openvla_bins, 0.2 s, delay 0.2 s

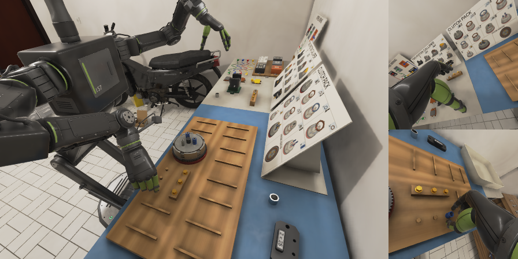R -132 176 558, 7 80 60, 53 48 -70, 16, tips 15 25 124, 15 69 125, 7 43 74, -10 40 66, -21 39 60. L 92 -373 800, 6 80 60, -97 -9 23, 96, tips 15 12 123, 21 -106 124, 4 -106 125, -13 -107 122, -28 -104 102. Base. Camera 505, -7 -80 -60

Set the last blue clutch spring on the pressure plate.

128 128 128 128 128 128 27 128 131 128 128 124 128 128 128 128 128 128 128 128 128 128 128 128 128 128 128 128 255 128 128 128 128 128 128 128 128 128 128 128 128 128 128 128 128 128 128
